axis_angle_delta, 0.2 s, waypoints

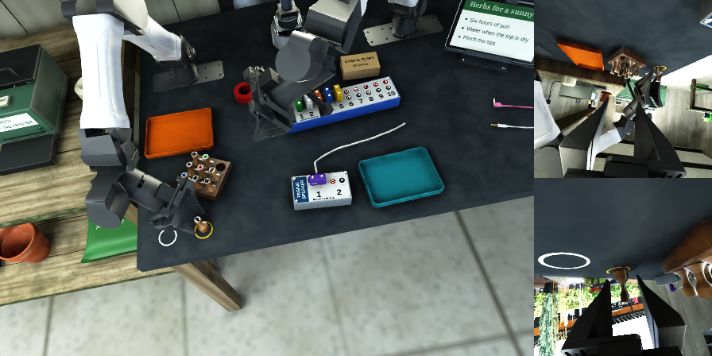R 511 -300 26, 34 67 -66, -88 47 1, 44. L 393 -129 145, 1 -84 -54, 100 1 0, 45. Camera 847 -101 743, -49 -4 -87, 15 98 -13

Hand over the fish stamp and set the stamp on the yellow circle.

right position: -0.7 -2.0 3.9; rotation: -0.01 -0.15 -0.99 9.5
left position: 0.0 0.0 0.0; rotation: -0.10 -0.87 0.49 0.3; gripper: 4.4
